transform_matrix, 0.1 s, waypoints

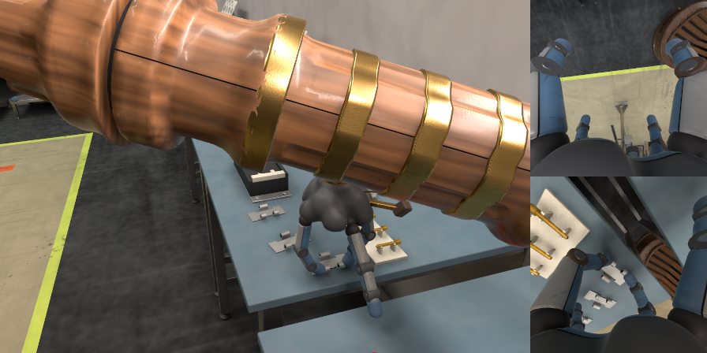R 529 -292 20, 1 0 -100, -82 57 -1, 35, tips 0 -27 178, 139 0 163, 0 28 178, -139 0 163. L 503 522 257, 0 0 -100, 0 -100 0, 195, tips 0 110 179, 110 0 179, 0 -110 179, -110 0 179. Base. Camera -27 -573 521, 70 55 -46, 60 -80 -4
right matrix: -0.565 -0.825 0.005 0.529 -0.825 0.565 -0.003 -0.292 -0.001 -0.006 -1.000 0.020; gripper: 0.035; thumb: 0.000 -0.027 0.178; index: 0.139 0.000 0.163; middle: 0.000 0.028 0.178; ring: -0.139 0.000 0.163
left matrix: 1.000 -0.001 -0.002 0.503 -0.001 -1.000 0.002 0.522 -0.002 -0.002 -1.000 0.257; gripper: 0.195; thumb: 0.000 0.110 0.179; index: 0.110 0.000 0.179; middle: 0.000 -0.110 0.179; ring: -0.110 0.000 0.179
base: 0.000 0.000 0.000

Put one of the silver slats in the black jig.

right matrix: -0.565 -0.825 0.000 0.529 -0.825 0.565 0.005 -0.292 -0.004 0.003 -1.000 0.022; gripper: 0.020; thumb: 0.000 -0.005 0.166; index: 0.131 0.000 0.168; middle: 0.000 0.000 0.161; ring: -0.131 0.000 0.168
left matrix: 1.000 -0.001 -0.001 0.503 -0.001 -1.000 0.001 0.522 -0.001 -0.001 -1.000 0.257
